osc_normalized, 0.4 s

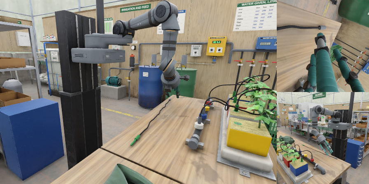R 472 250 67, -5 74 -67, -89 27 37, 52. Base. Camera 724 -691 320, -46 85 -25, 87 49 2

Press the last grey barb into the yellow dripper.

[-0.062, 0.047, -0.044, 0.000, 0.000, 0.000, 0.62, 0.000, 0.000, 0.000]
